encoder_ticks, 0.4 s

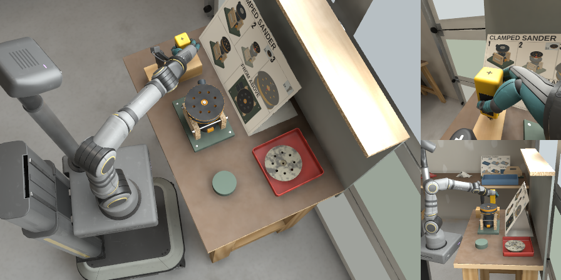R joints -15 -4 32 111 37 17 19, 348 415 175, -15 72 -68, 97 25 5, 41, tips 13 12 104, 18 66 105, 3 66 105. Torso joints 406. Base. Camera 290 -395 1586, 6 32 -95, 99 -16 1
1873,2006,2410,3308,2474,2237,2260,41,13,12,104,18,66,105,3,66,105,406,0,0,2048

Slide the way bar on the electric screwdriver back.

1873,2006,2410,3308,2474,2236,2260,57,12,3,104,18,75,105,3,74,105,406,0,0,2048
